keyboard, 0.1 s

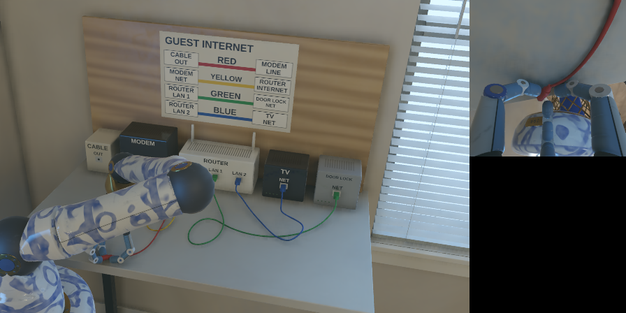R -291 844 1003, -21 95 -23, 45 -11 -88, 24, tips 0 -20 133, 17 10 132, -17 10 133. Base. Camera 848, 2 47 88, 100 -4 0

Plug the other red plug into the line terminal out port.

> f1 x10 thumb 0 3 0 index -2 -2 0 middle 3 -1 0
